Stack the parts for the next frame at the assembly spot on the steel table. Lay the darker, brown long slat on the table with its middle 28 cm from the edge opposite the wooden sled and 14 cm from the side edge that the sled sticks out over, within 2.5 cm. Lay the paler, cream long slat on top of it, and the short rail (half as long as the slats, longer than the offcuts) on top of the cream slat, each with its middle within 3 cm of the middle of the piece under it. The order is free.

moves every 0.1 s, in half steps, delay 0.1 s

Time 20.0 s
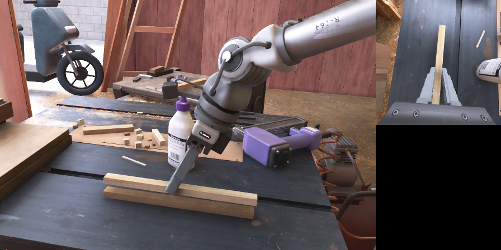C521 R495581378459591507517500598017e585486330

R500510500
R500518500
R500522500
R500516502
hold
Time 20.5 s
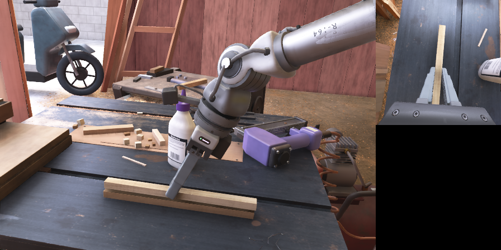C521 R495584378459591507517500598017e584488331

R500504500500498500515
hold
hold
hold
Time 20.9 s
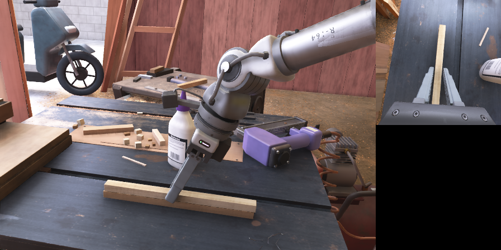C521 R495585379459591507517500599031e584489331

hold
hold
R500478500
R496454500
R483426506500498502500e503462506
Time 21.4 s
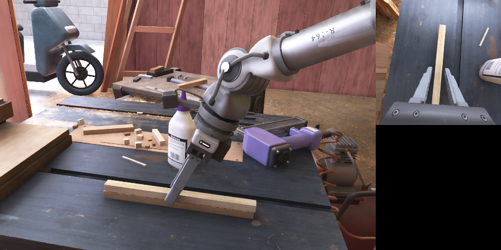C521 R495584379459591507517500599032e584488331

R464416516500496504500e494464515
R438422529499492506500e472478535
R419438536499490506500
R407450549499488508500
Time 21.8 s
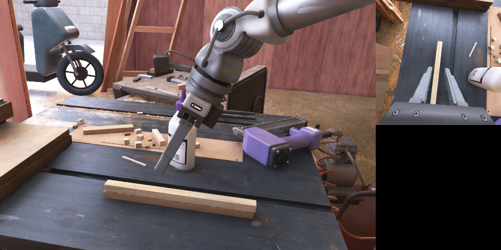C521 R488569381457590506514500599032e583481334

R406454557499486510503
R411462566499484512500
R418468575499484512500
R431478586499484512500e449512588
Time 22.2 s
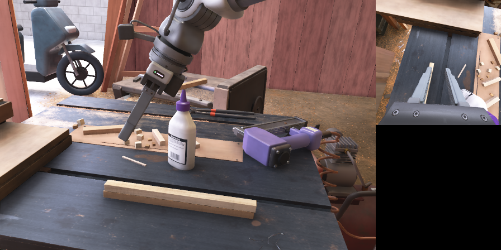C521 R471560392452588501505501600035e571481348

R442488596499482512500
R455502601499482512500
R463510604499482512500
R475520606501484512500
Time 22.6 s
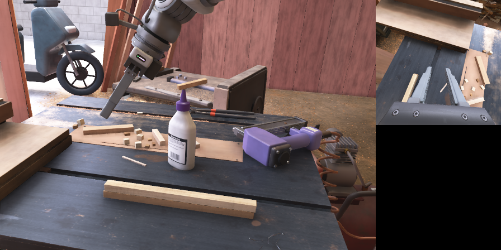C521 R459557410446584494493502600035e562483367

R485532607501484512500
R493542604499484512500
R500548603499484512503
R506554597499486510500
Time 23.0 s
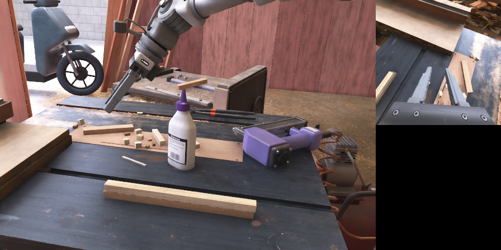C521 R455563431440579488482501598035e556489387

R508556596499488510500e497558592
R509556594499490508500e503562595
R509554588499492506500
R507540571500494504500
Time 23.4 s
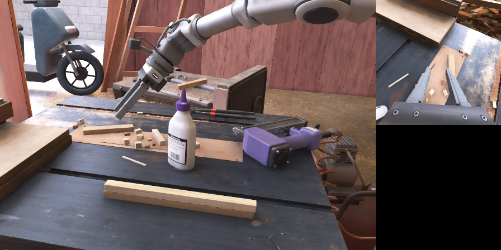C521 R456574450437576482473501596038e556499406

R508532551
R503516527
hold
hold
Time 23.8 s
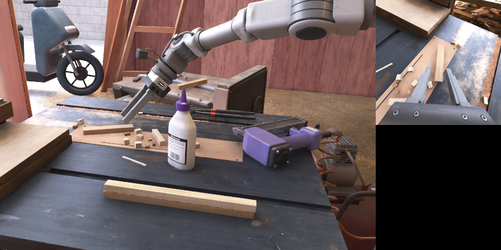C521 R458581461436574480470500595038e558507419

hold
R492516497
R484532496
R482540496
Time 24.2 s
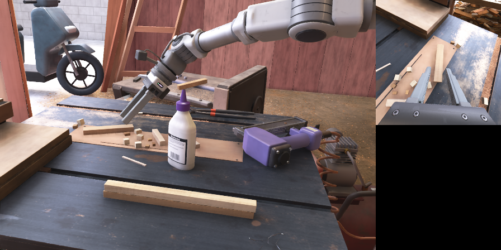C521 R457582460436574480470500595038e558507419

R486530498
R492516499
hold
hold
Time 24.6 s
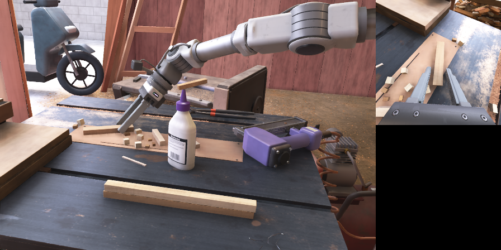C521 R454588460436574480470500596038e561514424

hold
R500500500500500500462
hold
hold
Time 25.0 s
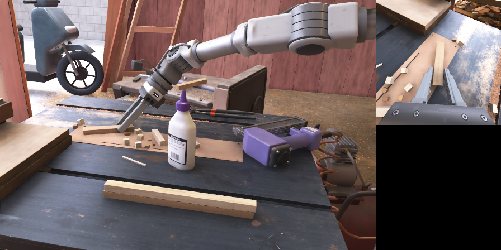C521 R454588460436574480470500596024e561515425

hold
R500488498
R502468496
R504440486500502500500
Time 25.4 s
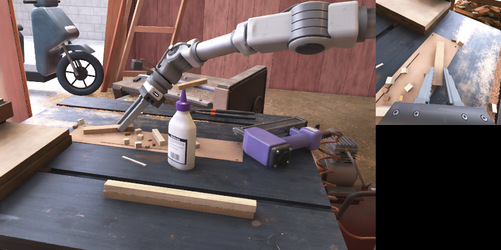C521 R455586460436574480470500596023e560514424

R505418474500504500500
R506406454500506500500
R506410436500510500500
R508418420500510500500
